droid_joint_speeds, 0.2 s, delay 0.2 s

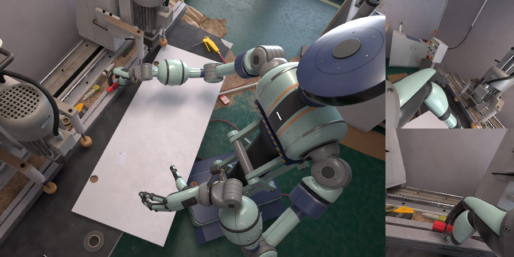R joints 13 32 5 83 3 -50 64, 611 -541 83, 46 5 -89, 52 -83 22, 16, tips 15 30 124, 23 61 125, 6 61 125, -10 44 55. L joints 44 25 -21 128 33 -89 96, 565 93 440, 37 -78 -50, -89 -45 4, 96, tips 15 12 123, 21 -106 124, 4 -106 125, -13 -107 122. Torso joints 426. Camera 642 314 1238, -26 -40 -88, -94 32 13

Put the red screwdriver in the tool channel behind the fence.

[0.38, 0.14, -0.16, -0.81, 0.15, 0.43, -0.10, 0.99, 0.000, 0.000, 0.000, 0.000, 0.000, 0.000, 0.000, 0.000, 0.000, 0.000, 0.000, 0.000, 0.00, 0.00, 0.00, 0.00, 0.00, 0.00, 0.00, 0.00, 0.000, 0.000, 0.000, 0.000, 0.000, 0.000, 0.000, 0.000, 0.000, 0.000, 0.000, 0.000, 0.000]
